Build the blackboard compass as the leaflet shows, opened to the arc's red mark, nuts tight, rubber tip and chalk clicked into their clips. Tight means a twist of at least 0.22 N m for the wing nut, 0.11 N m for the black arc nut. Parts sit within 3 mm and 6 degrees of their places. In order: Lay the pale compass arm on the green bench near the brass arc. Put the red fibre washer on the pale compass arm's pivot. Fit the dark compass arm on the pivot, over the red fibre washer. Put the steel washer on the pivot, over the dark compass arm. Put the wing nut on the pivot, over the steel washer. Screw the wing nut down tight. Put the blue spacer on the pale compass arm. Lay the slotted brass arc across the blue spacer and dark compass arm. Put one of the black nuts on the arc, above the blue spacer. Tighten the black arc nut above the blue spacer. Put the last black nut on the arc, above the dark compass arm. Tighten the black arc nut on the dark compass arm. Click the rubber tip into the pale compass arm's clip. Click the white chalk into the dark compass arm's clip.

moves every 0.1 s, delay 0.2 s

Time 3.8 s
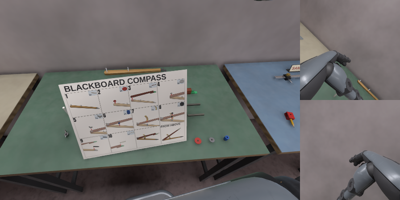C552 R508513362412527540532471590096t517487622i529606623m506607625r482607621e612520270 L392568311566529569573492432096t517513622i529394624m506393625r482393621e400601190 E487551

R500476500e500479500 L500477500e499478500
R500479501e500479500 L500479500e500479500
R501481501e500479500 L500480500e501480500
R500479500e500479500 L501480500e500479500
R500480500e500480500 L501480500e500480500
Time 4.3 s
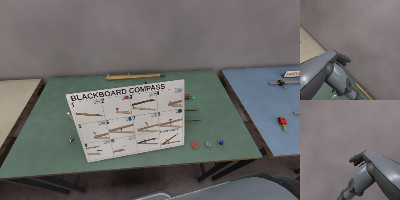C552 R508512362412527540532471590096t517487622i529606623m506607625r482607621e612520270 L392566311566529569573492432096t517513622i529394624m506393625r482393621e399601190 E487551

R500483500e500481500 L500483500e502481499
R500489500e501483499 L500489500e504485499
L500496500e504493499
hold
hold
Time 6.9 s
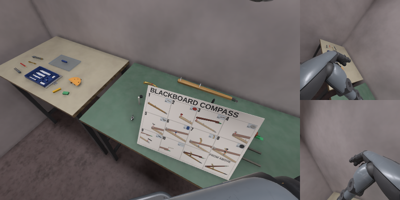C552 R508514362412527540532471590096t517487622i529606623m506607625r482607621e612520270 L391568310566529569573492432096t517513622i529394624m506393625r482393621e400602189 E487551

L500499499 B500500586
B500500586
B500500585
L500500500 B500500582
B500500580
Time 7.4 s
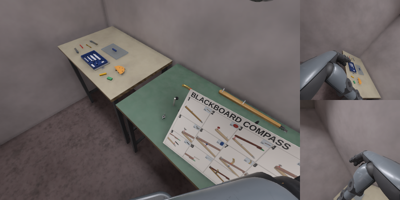C552 R508514362412527540532471590096t517487622i529606623m506607625r482607621e612520270 L391568310566529569573493432096t517513622i529394623m506393625r482393621e400601189 E487551

B500500577
B500500574
B500500570
B500500566
B500500561
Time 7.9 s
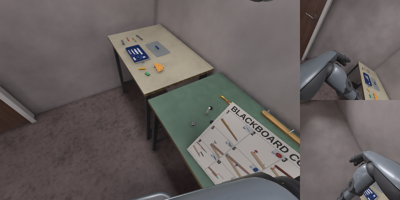C552 R508514362412527540532471590096t517487622i529606623m506607625r482607621e612520270 L391568310567529569573492432096t517513622i529394624m506393625r482393621e400601189 E487551

B500500555
L501500501 B500500549
B500500543
B500500537
R501500500 B500500530
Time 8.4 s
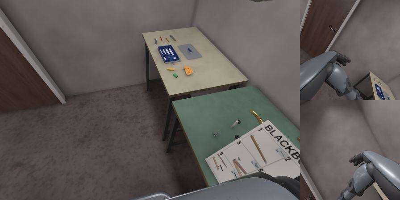C552 R508513362412527540532471590096t517487622i529606623m506607625r482607621e612520270 L392568310567529569573492432096t517513622i529394624m506393625r482393621e400601190 E487551

B500500523
B500500516
R502500500 L501499501 B500500509
B498500503
L501500500 B491500500
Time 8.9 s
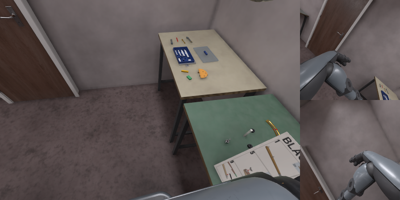C552 R508513362412527540532471590096t517487622i529606623m506607625r482607621e613520269 L392568310566529569573492432096t517513622i529394624m506393625r482393621e400601190 E487551

L501500499 B479500499
B467500499
B456500499
B447500500
B440500500
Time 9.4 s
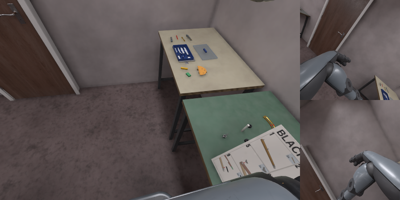C552 R508514362412527540532471590096t517487622i529606623m506607625r482607621e612520271 L392569310567530568573492432096t517513622i529394623m506393625r482393621e400601191 E487551

B436500500
B435500500
B437500500
B440500500
B446500500
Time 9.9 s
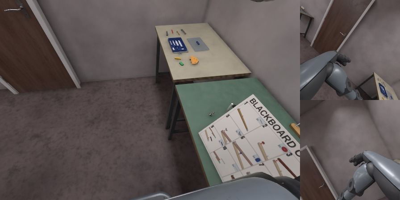C552 R508513362412527540532471590096t517487622i529606623m506607625r482607621e612520273 L392568311566529569573493432096t517513622i529394623m506393625r482393621e399601193 E487551

B454500500
B464500500
B476500500
B489500500
R499502505 B498500496
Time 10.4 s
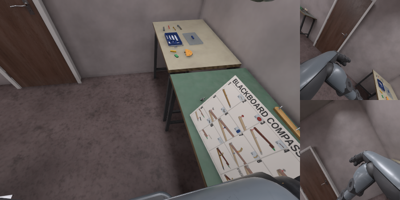C552 R508513362412527540532471590096t517487622i529606623m506607625r482607621e612520272 L392568311566529569573493432096t517513622i529394623m506393625r482393621e400602192 E487551

B501500486
B500500471
R502499498 L502499500 B500500457
R504498496 B500500445
B500500437
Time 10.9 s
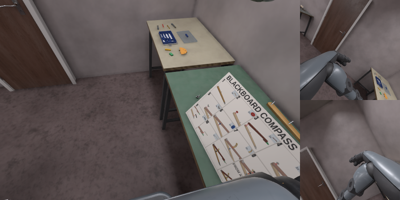C552 R508514362413527540532471590096t517487622i529606623m506607625r482607621e613520269 L392569311567529569573492432096t517513622i529394623m506393625r482393621e401601189 E487551

R501501502 B499500431
L500501502 B500500426
R500500499 B500500423
R501499498500501500500 B500500423
B500500427
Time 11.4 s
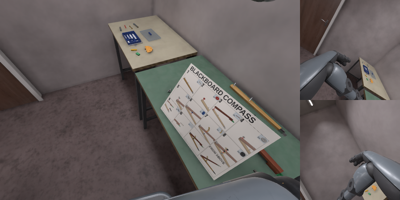C552 R509514362412527540532471590096t517487622i529606623m506607625r482607621e613521269 L392568311567529569573492432096t517513622i529394623m506393625r482393621e400601190 E487551

B500500432
B500500439
B500500449
R499500500 L499500499 B500500460
R499500500 B500500473
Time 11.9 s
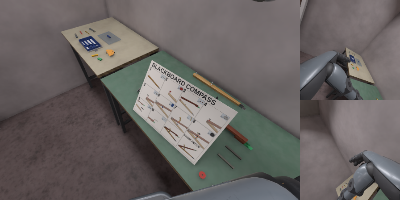C552 R509513362413527541533471590096t517487622i529606623m506607625r482607621e613521269 L392568311566529569573493432096t517513622i529394623m506393625r482393621e400601190 E487551

L499500499 B500500487
R498500500500499500500 L498500498
hold
hold
R500500500
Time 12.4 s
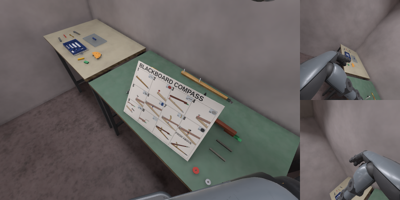C552 R508513362412527540532471590096t517487622i529606623m506607625r482607621e612520269 L392568311566529569573493432096t517513622i529394623m506393625r482393621e400601190 E487551

hold
hold
hold
hold
R500502500 L500502500
R500508500e500508500 L500508500e500508500
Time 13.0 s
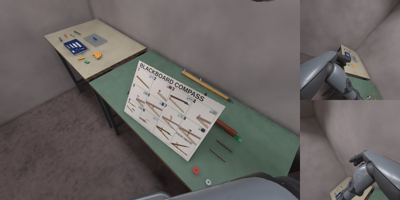C552 R508513362412527540532471590096t517487622i529606623m506607625r482607621e612520270 L392568311566529569573492432096t517513622i529394623m506393625r482393621e400601190 E487551

R500516500e500517500 L500516500e499517500
R500522500e500522500 L500522500e500522500
R500526500e501522500 L500526500e503523499
R500524500e500521500 L500524500e503522499
R500521500e500520500 L500522500e501521500
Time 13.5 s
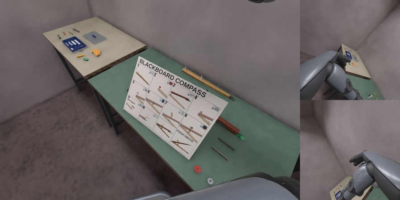C552 R508514362412527540532471590096t517487622i529606623m506607625r482607621e612519269 L392569311566529569573492432096t517513622i529394623m506393625r482393621e400600189 E487551

R500519500e500520500 L500519500e499520500
R500520500e500520500 L500520500e500520500
R500519500e500520500 L500519500e499519500
R500519500e500520500 L500519500e499519500
R500515500e500519500 L500515500e497518501
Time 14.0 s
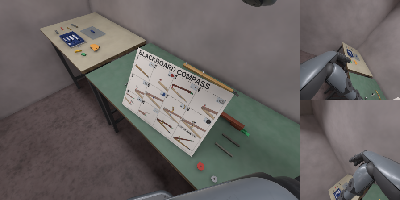C552 R508515362412527540532471590096t517487622i529606623m506607625r482607621e613521269 L392570311566529569573493432096t517513622i529394623m506393625r482393621e401602189 E487551

R500508500e499514500 L500509500e496513501
hold
hold
hold
hold
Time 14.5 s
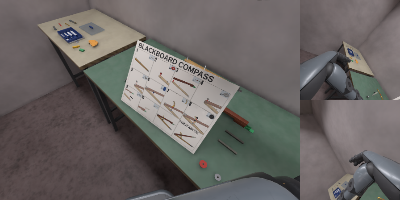C552 R508513362412527540532471590096t517487622i529606623m506607625r482607621e612520270 L392568311566529569573493432096t517513622i529394623m506393625r482393621e400601190 E487551

hold
Rm500498500 L500500500
Rm500481499r501490501
Rm500456486r504458495
Ri500499500m500445464r505437468
Rm500459458r503449449
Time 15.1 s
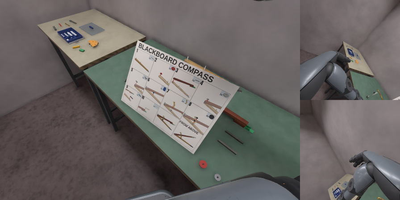C552 R508513362412527540532471590091t517487622i529606623m506584622r484590622e612520270 L392568311566529569573492432096t517513622i529394623m506393625r482393621e400601190 E487551

Rm500482470r501478455
Rm500495487r500497477
Rm500498494r500500492
Rm500500495
hold
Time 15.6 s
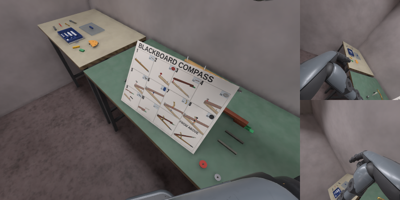C552 R508513362412527540532471590070t517487622i529605624m506544579r487540569e612520270 L392568311566529569573493432096t517513622i529394623m506393625r482393621e400601190 E487551

R499500499499500502500
R499500498496499505500
R498500496494498508500
R498500496492498511500
R497499495489498515500
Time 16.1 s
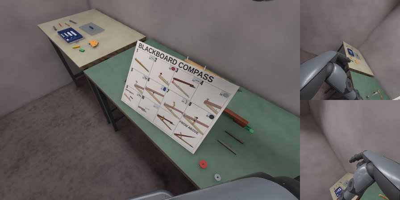C552 R508513362411524538533476591071t517487622i529605624m506544575r487540567e612520269 L392568311566529569573493432096t517513622i529394623m506393625r482393621e400601190 E487551

R496498494487497518500
R496498494485497521500
R497497494482497523500
R498496494480496526500e501499497
R499495494478496529500e501499497
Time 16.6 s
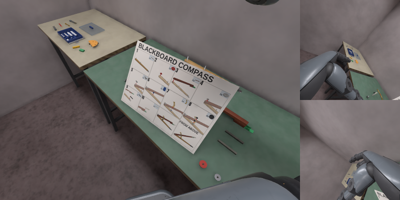C552 R506511358405499530530514594071t517487622i529605624m506544575r487540567e613521269 L392568311566529569573493432096t517513622i529394623m506393625r482393621e400601190 E487551

R500494494475496532500e502501497
R500496496472496534500e502502498
R501494497471497535500e502502499
R502494498469497536500e502503499
R503495499467496539500e502503499
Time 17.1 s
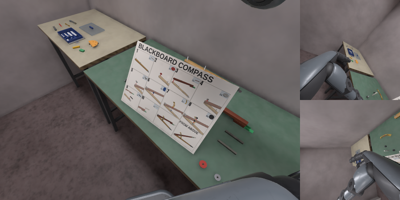C552 R506507356414462534503562578071t517487622i529605624m506544575r487540567e614522268 L392568311566529569573492432096t517513622i529394623m506393625r482393621e400601190 E487551

R504496499466496540500e501504499
R504496500465495540500e501504500
R503497501463495541500
R503498502462495542500
R501499501462494541500
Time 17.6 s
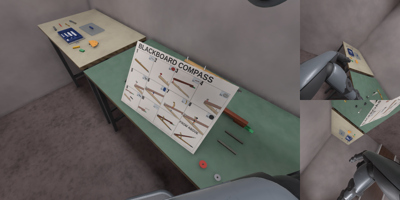C552 R509504357454442567437575522071t517487622i529605624m506544575r487540567e615524268 L392569311566529569573493432096t517513622i529394623m506393625r482393621e400601189 E487551

R501499501462494541500
R500499500463494540500e502504504
R499499499464493540500e499501500
R497498499464493539500e499497499
R497497500465492538500e498494498
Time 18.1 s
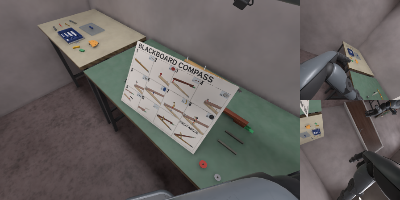C552 R510504358479473594403516483071t517487622i529605624m506544575r487540567e615524268 L392568311566529569573492432096t517513622i529394623m506393625r482393621e400601189 E487551

R497498500466492536500e497495498
R497497500468493534500e497495498
R496498500470494532500e496493498
R496496500472494530500e496491497
R497495500474495528500e497493497
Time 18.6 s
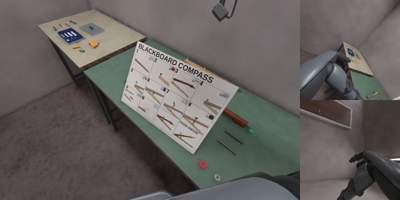C552 R508505359469522593424436490071t517487622i529605624m506544575r487540567e614521268 L392569311566529569573493432096t517513622i529394623m506393625r482393621e400601189 E487551

R498497501476496525500e497493498
R499497501479496522500e497494498
R499497502482497519500e497494499
R499497501485498517500e498496499
R499499501488498513500e499498500
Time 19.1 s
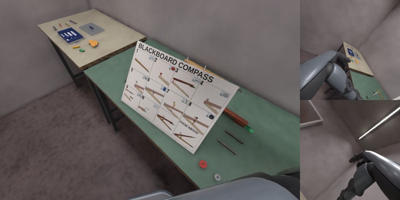C552 R506503359448540576459411519071t517487622i529605624m506544575r487540567e612517267 L392568311566529569573493432096t517513622i529394623m506393625r482393621e400601190 E487551

R499499501491499510500e499498499
R500499501494499507500e499498500
Re499498499
Re500499499
R500500500500500500500e500500500
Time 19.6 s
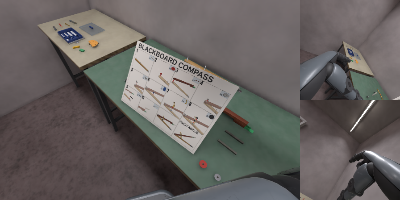C552 R506503359440541568474409532071t517487622i529605624m506544575r487540567e612516266 L392568311566529569573493432096t517513622i529394623m506393625r482393621e400601190 E487551

R500499500e500500500
Re500500500
hold
hold
R503499499t500501500
R507497498500501500500t500503501i500498501
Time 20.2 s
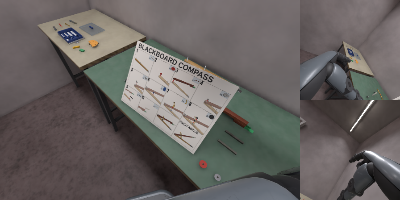C552 R506503359440541568474409532071t517487622i529605624m506544575r487540567e612516266 L392568311566529569573493432096t517513622i529394623m506393625r482393621e400601190 E487551

R511496497e512526506
R512495496500500500500t500504501i500496501e515541514
R516496495t500506502i499492502
R523495496t500502501i500498501
R526491494500501500500t500505501i500496501
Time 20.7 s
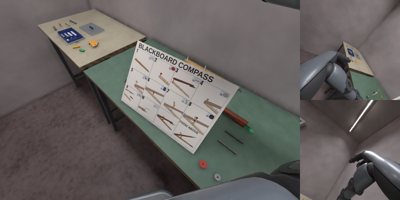C552 R510501357440541568474409532064t517491623i529601625m506544575r487540567e617531270 L392568311566529569573493432096t517513622i529394623m506393625r482393621e400601189 E487551

R526489492t500521503i499481502m500500498r500500498
R525490492t500501500i500499499m500500499r500501500
R525490494t500497498i500502498m500500501
R528490497500501500500t500493497i501506498m500500501r500500501
R533489501499501500500t500499499i500498500
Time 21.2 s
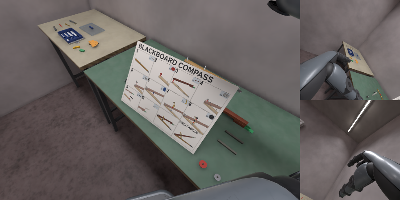C552 R524496354440541568474409533048t517502626i528591626m506544574r487540566e622539262 L392569311567529569573493432096t517513622i529394623m506393625r482393621e400601190 E487551

R539487505499502499500t500504500i500496500
R543486510499502499500t500510501i499491501m500500499r500500499
R546488515498503500500t500501500i500500499m500500501r500500499e501501494
R548491518498503500500t500511500i499490500m500500499
R549498521497503499500t501528497i498472496m500500497r500500497
